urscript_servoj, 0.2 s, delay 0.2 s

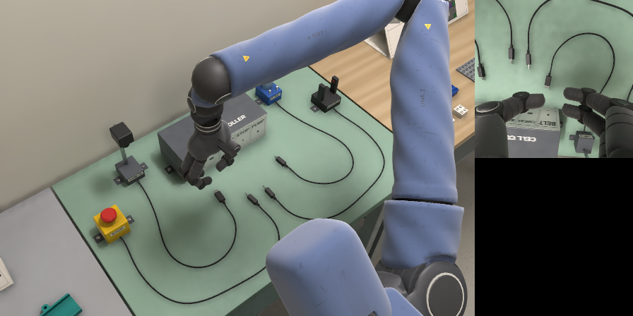R joints -48 143 63 124 -72 27 83, 610 -159 126, -1 0 -100, -3 100 0, 28, tips 0 -26 159, 15 25 160, -15 25 160. Torso joints 535. Base. Camera -29 246 1147, 49 -37 -79, -61 -79 -1
servoj([-0.8419, 2.5031, 1.1056, 2.1720, -1.2490, 0.4762, 1.4399])
rq_move(208)
set_thumb([0.000, -0.026, 0.159])
set_index([0.015, 0.025, 0.160])
set_middle([-0.015, 0.025, 0.160])
set_torso([0.535])
set_base([0.000, 0.000, 0.0000])

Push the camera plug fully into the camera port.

servoj([-0.9183, 2.4920, 1.0448, 2.1835, -1.2029, 0.3554, 1.4207])
set_base([0.000, 0.000, -0.0003])
